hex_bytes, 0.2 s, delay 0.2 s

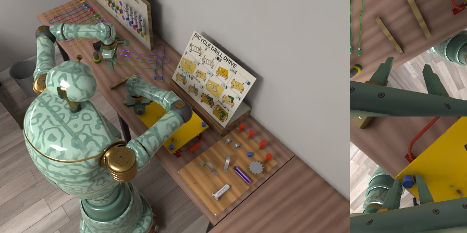R -182 1255 885, 0 100 0, 99 0 15, 30. L -317 1122 1089, 0 100 0, -11 0 -99, 60. Base. Camera 1349, 0 83 56, 100 0 0

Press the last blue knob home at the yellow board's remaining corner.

7F780E76A800800800BB3800800800800800800739800800800
